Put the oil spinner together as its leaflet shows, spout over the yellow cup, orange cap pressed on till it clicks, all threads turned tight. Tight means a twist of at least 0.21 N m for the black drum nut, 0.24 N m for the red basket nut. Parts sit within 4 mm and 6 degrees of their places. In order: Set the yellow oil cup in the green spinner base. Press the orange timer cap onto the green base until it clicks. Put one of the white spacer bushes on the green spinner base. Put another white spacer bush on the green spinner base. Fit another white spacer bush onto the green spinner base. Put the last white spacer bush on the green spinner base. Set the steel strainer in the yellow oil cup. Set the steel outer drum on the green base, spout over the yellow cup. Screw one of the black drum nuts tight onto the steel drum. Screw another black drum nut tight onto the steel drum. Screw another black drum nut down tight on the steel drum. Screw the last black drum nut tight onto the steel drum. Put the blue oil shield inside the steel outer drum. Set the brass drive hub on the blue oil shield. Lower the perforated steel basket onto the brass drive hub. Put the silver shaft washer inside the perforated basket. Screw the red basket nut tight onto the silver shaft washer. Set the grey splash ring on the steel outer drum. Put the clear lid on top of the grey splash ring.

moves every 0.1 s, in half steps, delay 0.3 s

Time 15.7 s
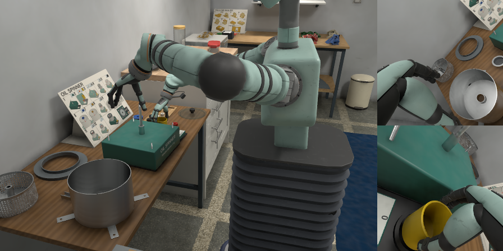C526 R461671620501600500427501431057t513505605i520576606m505576605e544604628 L453590472500600500594500466081t513510603i518411604m503410605e515546400

R502508499
R502506499
R502504499
hold
R504498499
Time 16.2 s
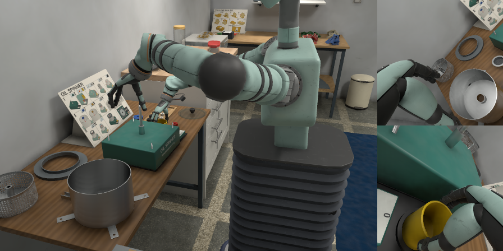C526 R461674620501600500427501431057t513505605i520576606m505576605e543606626 L453590472500600500594500466081t513510603i518411604m503410605e515546400

hold
Rt499510500
R502498499498500499500t500505500i500498500m500497500
Rt501500500i500501500m500501500
Rt500499500
Rt500499500i500502500m500502500
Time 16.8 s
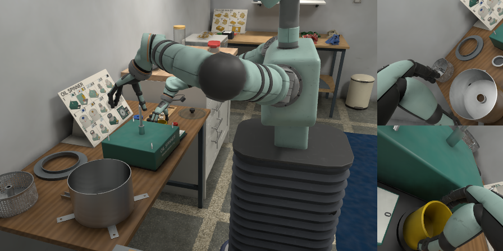C526 R461675620501600500427501432058t513505605i520576606m505576605e543606626 L453590472500600500594500466081t513510603i518411604m503410605e515546400

Rt500498500i500502500m500502500
Rt500497500i500504500m500503500
Rt500496500i500502500m500503500
Rt500496500
Rt500497500
Ri500501500
Rt500499500
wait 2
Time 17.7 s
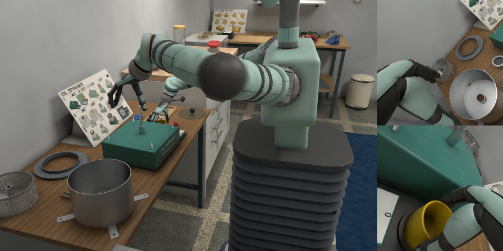C526 R461675620502600499427500432070t513498605i520581606m505581605e543607625 L453590472500600500594500466081t513510603i518411604m503410605e515546400

R504478501
R507460502t500502500i500499500m500497500
R518450514501498502500t500508500i500493500m500492500e521470531
R533444528501498502500t500511500i500490500m500488500
R549448542501498502500t500511500i500490500m500488500
R560454552501496502500t500510500i500490500m500495500
R563464555t500503500i500497500m500495500
